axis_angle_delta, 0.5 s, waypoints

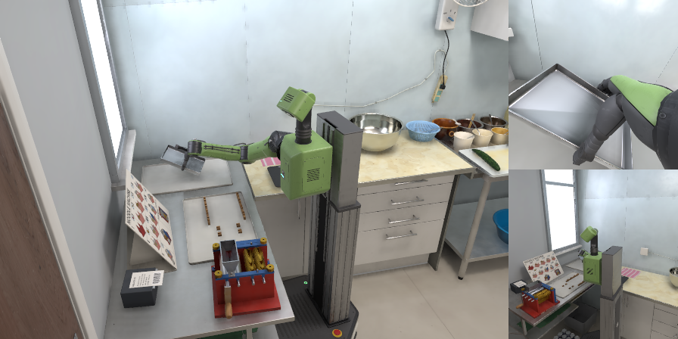R 451 -604 938, 31 -35 -88, -46 -87 18, 96, tips 16 -25 117, 22 114 119, 4 113 122, -12 112 119. Base. Camera 707 1384 1973, -27 -83 -49, -95 32 -3

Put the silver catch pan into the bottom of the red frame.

position: -1.5 5.6 1.8; rotation: -0.38 -0.92 0.13 14.6; thumb: -0.6 0.8 0.2; index: -0.1 -2.1 0.6; middle: 0.1 -1.3 0.2; ring: 0.1 -1.1 0.3
base: 0.0 0.0 0.0
